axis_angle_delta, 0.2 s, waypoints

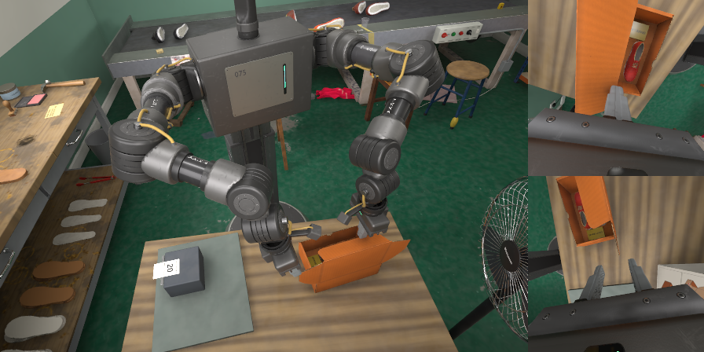R 608 -122 244, 1 28 -96, 99 -11 -2, 44. L 583 105 194, 0 0 -100, -99 11 0, 0. Base. Camera 929 -266 919, -67 20 -72, 36 93 -8

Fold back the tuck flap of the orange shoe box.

right position: 0.0 0.0 0.0
left position: 0.7 -0.1 -0.5; rotation: -0.10 -0.97 0.24 0.2
base: 0.0 0.0 0.0
